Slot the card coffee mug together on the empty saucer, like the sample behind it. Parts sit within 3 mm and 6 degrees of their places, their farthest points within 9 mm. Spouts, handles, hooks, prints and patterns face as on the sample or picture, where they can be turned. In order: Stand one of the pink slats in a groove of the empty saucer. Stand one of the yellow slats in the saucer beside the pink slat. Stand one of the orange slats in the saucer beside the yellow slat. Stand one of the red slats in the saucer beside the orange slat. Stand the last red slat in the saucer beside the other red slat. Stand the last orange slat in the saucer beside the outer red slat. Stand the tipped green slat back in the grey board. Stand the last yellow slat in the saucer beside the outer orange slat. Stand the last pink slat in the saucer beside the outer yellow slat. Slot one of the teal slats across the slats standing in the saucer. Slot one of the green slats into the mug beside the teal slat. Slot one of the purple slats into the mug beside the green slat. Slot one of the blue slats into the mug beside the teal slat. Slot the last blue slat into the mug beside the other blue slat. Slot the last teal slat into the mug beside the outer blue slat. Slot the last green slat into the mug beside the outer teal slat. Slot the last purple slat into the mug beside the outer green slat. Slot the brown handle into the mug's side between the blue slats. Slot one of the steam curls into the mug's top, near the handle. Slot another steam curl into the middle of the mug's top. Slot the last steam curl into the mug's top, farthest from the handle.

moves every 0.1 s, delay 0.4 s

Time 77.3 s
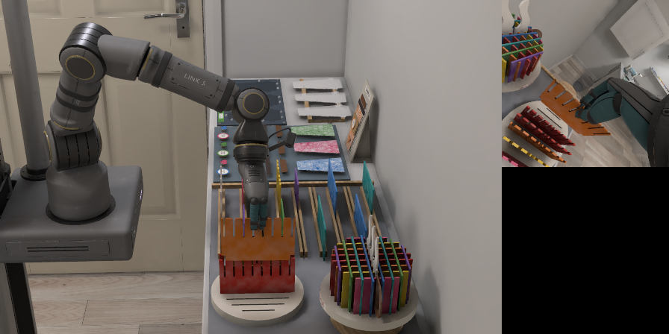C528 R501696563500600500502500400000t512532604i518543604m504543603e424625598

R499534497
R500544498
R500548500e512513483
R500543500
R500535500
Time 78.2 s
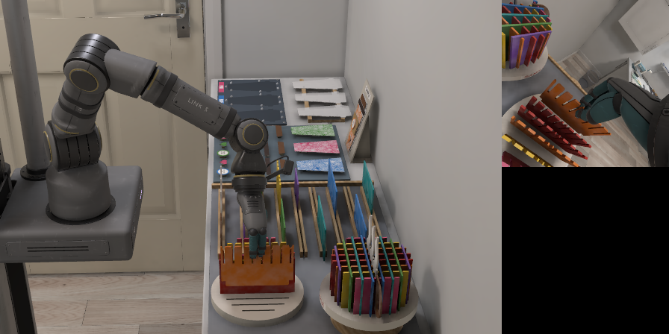C528 R501714562501600506503506400000t512532604i518543604m504543603e428630591

hold
R501501501
hold
R501501501
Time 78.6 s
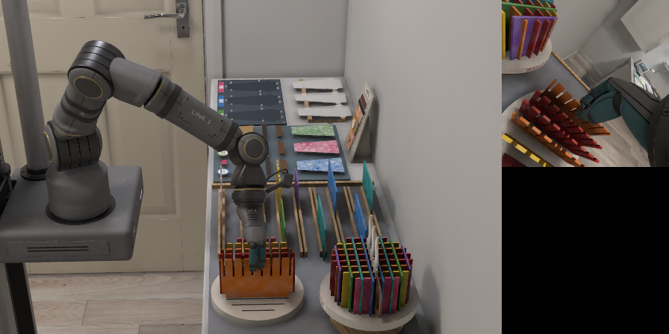C528 R501718562501600506503506400000t512532604i518543604m504543603e429631591

hold
hold
R500501500
R500502500
R500505501
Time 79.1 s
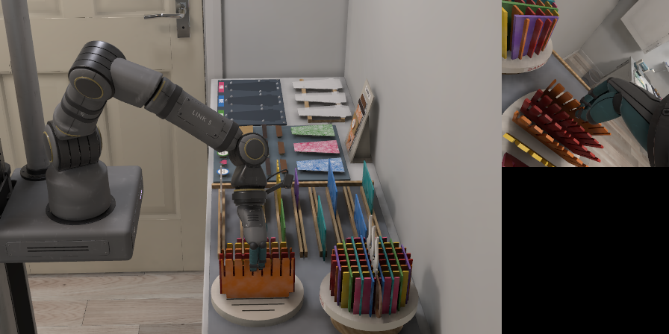C528 R501718562501600506503506400000t512532604i518543604m504543603e429631590

R501508501
R501511500
R500511500
R500509500
hold
R500504500
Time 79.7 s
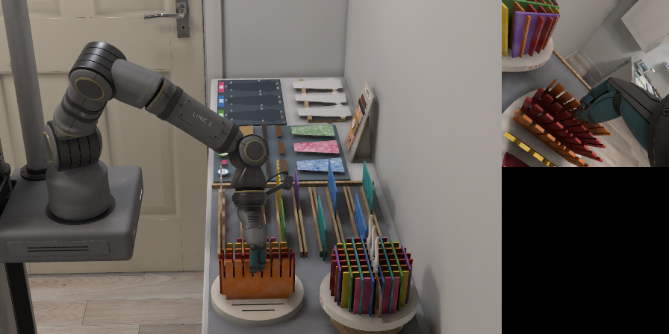C528 R501720562501600506503506400000t512532604i518543604m504543603e430632590

hold
hold
hold
Rt500505498i500501500m500501500
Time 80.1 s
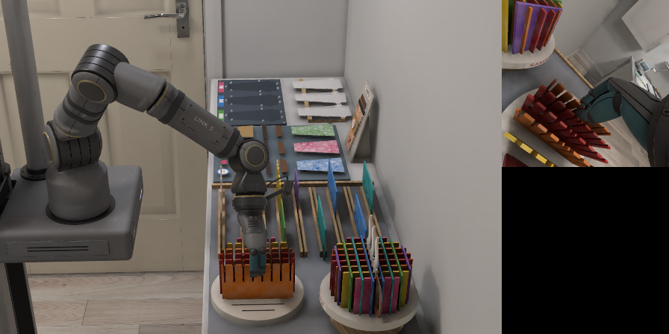C528 R501722562501600506503506400000t512532604i518543604m504543603e431633590

Rt499500500i500499500m500499500
Rt500499500i500501500m500501500
Rt500498500i500501500m500501500
R501500499
R501499498
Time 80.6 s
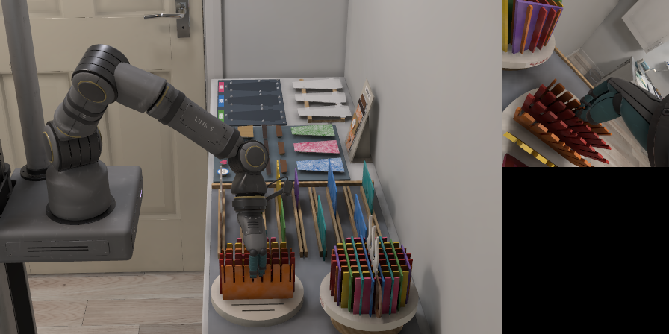C528 R501722562501600506503506400000t512531605i518544604m504544603e431633589

R501493501
R500485506
R501478514500498500500
R501474523500494500500
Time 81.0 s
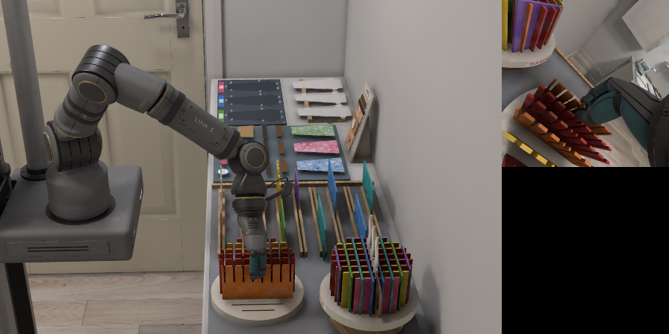C528 R501722562501600506503506400002t512530604i518545604m504545603e431633589

R503476532500488500500e488485517
R506480543500482500500i500498499e487485519
R507486549500478500500i500497499m500498499e488486519
R508490554500475500500i500496498e489488521
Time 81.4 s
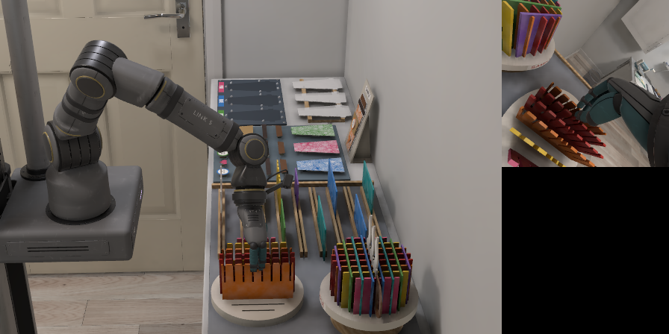C528 R501716566501600506506506400004t512530604i518547605m504546604e429630592

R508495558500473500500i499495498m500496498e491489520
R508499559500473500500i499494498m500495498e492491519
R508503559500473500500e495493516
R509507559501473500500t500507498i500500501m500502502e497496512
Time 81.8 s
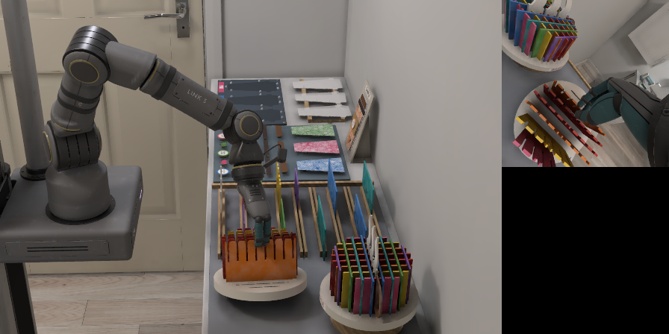C528 R503710578500600505526504403004t512531604i518548605m504548604e425625599

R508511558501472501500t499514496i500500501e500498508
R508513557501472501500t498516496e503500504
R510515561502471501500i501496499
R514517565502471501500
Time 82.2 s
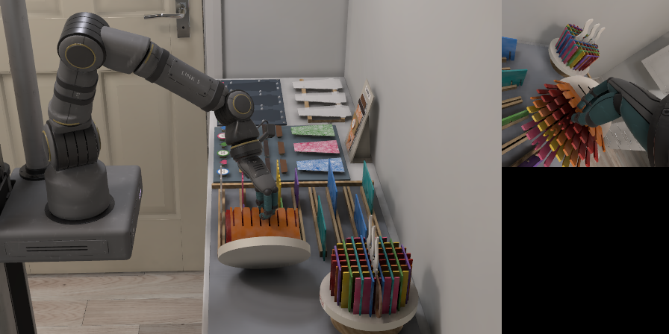C528 R505707595501600502552502414012t516521606i517547604m503544602e422622605

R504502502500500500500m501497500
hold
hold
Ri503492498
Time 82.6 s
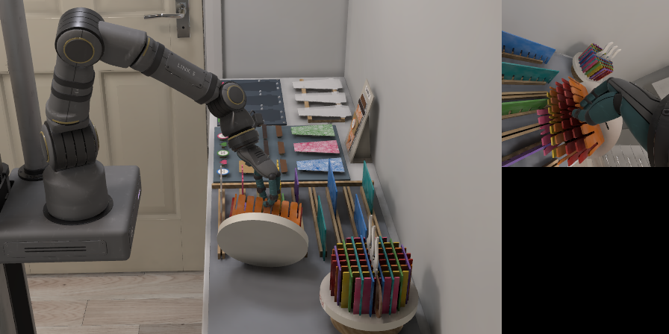C528 R505707603500600499566500425011t518529604i513555606m502551604e421621608

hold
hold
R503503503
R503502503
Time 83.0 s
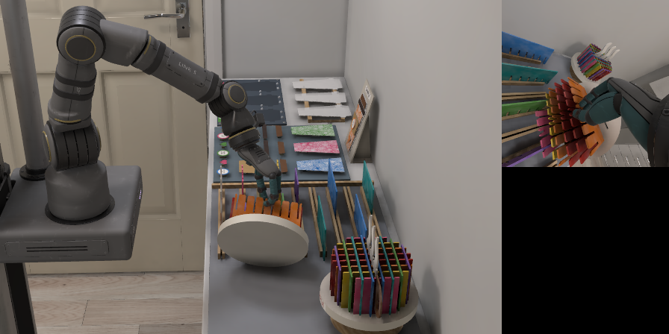C528 R506706603500600498565499424009t516530604i515553606m503550605e420621609

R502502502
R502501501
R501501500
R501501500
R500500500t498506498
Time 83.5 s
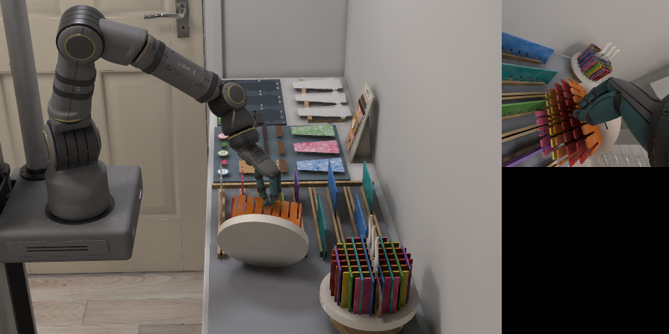C528 R506706603500600499565499424008t516530604i516552606m503549605e420621610

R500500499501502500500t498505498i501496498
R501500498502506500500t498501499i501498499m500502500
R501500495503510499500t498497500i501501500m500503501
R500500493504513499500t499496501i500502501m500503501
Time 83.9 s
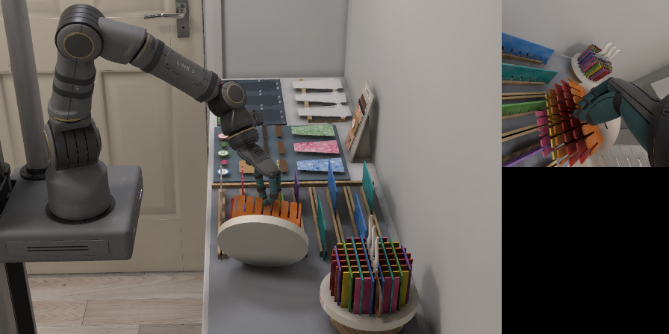C528 R505706603500600499566499425006t515531604i517551605m504548604e419620610

R499500492504515499500t499496501i500503501
R499500491505517499500t499497501i500504501
R499501491505517500500t499499500
R500501493504513500500i501504501
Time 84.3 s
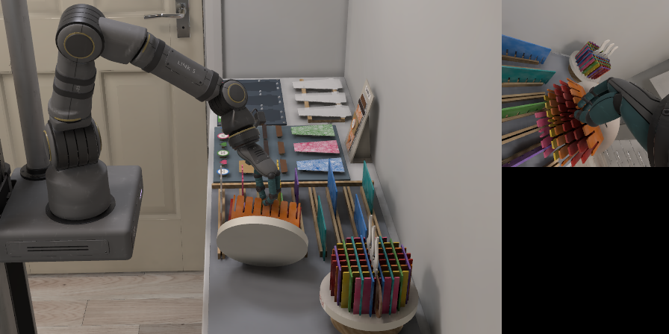C528 R505705602501600502558501418009t513528604i517549605m504551605e419620610

hold
hold
hold
hold
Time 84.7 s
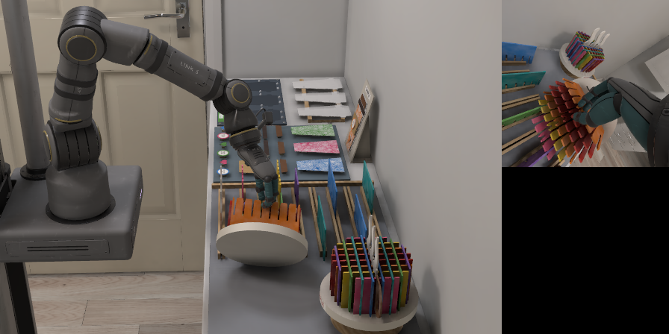C528 R505705600502600506545505411012t513526605i518551605m504552605e421621608

R500502498i500504501
R500501496502500500500
R500501494503500500500
R500501492505500499500
R500501491506500499500
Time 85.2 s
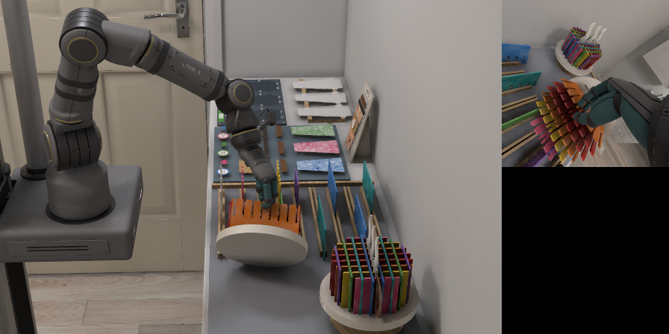C528 R505705599502600507542505410012t512527605i518551605m504552605e421621608

R500501491506500499500i500503501e495500494
R500501491506500499500
R500501491506500499500
R499501491506500500500
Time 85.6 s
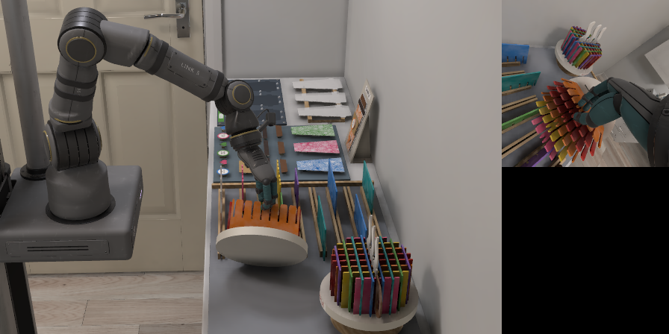C528 R505705598503599510542508410013t512527604i518552605m504552605e420621608

R499501493505500500500
hold
Ri500502500
hold
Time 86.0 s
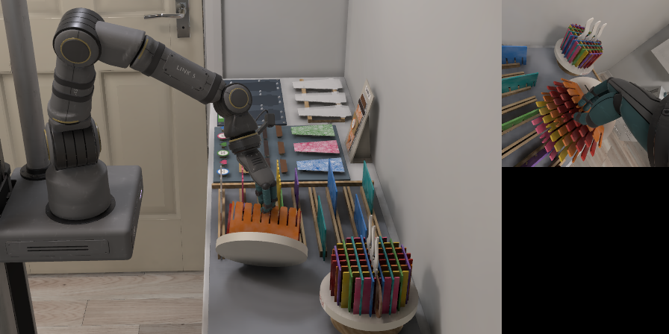C528 R505705595504599516542513410013t512527604i518553606m504552605e419621606

Ri500501500m499499500
hold
hold
R500501496502500500500i501500500m500499500
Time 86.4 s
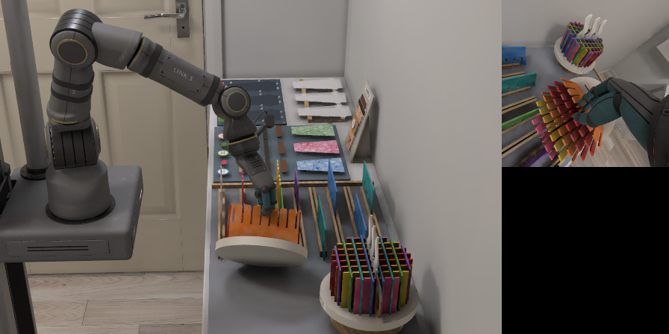C528 R504705594504598520543516411013t512527604i517553605m503552605e418621605

R500502493505500499500
R499502489507500499500
R499503487509500499500
R499503485511500499500
R499504483512500499500m501500500
